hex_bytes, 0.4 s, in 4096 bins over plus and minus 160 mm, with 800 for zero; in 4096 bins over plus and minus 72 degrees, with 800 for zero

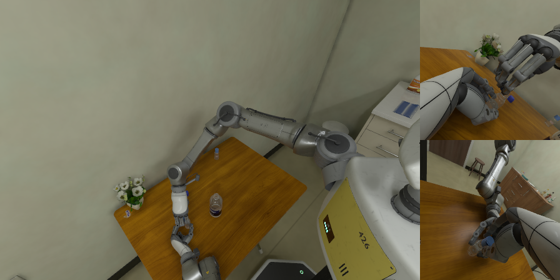R -116 928 482, 1 100 -1, 7 -1 -100, 16, tips 16 34 134, 25 66 135, 6 65 135, -11 60 131. L -114 985 478, 26 25 93, 96 0 -27, 22, tips 15 -28 135, 26 -66 136, 8 -66 136, -12 -47 60. Camera 1017, 0 67 74, 100 0 0

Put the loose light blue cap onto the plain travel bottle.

8097F1801800800800FE68007F4804800800800800800800800800800800800800800800800EE6800800800800800800800800800800800800
